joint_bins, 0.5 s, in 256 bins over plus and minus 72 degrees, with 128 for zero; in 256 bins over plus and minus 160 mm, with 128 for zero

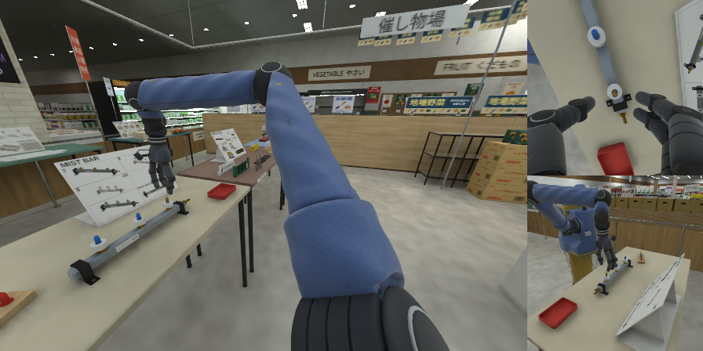R joints 137 39 -135 86 -79 36 134, 828 -412 161, 3 3 -100, 99 -11 3, 65, tips 0 -45 176, 15 43 178, -15 43 178. Torso joints 459. Camera 108 -83 465, 52 -78 -35, -83 -56 0

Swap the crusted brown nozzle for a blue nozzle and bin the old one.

125 126 128 125 126 127 147 108 128 128 128 128 128 128 128 128 128 128
